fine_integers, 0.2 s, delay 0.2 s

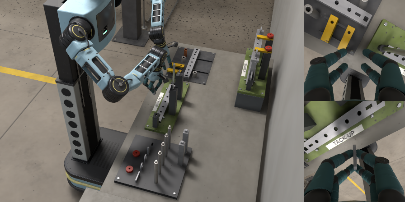R 346 -20 106, -15 2 -99, -48 -88 5, 0, tips 19 -7 130, 19 8 131, -19 5 130, -19 -5 129. L 354 232 75, 24 11 -96, 45 -89 1, 31, tips 19 24 130, 19 -23 130, -19 -22 130, -19 23 130. Base. Camera 779 -1359 1319, -23 70 -68, 95 31 0
34574,-2027,10619,30219,-7741,-2349,0,1858,-688,13021,1857,802,13060,-1857,458,12957,-1857,-455,12950,35356,23212,7524,-29795,-7087,-4067,3087,1860,2439,13037,1857,-2268,13035,-1857,-2247,13043,-1857,2290,13017,0,0,0

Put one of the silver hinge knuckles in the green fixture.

37789,8793,9561,25066,-19488,-2401,6,1858,1942,11391,1857,-3369,9181,-1857,-3245,9624,-1857,3251,9620,37514,35078,7762,-30480,-3285,-5183,3472,1860,2570,13107,1857,-2528,13135,-1857,-2600,13117,-1857,2570,13081,-15,20,1
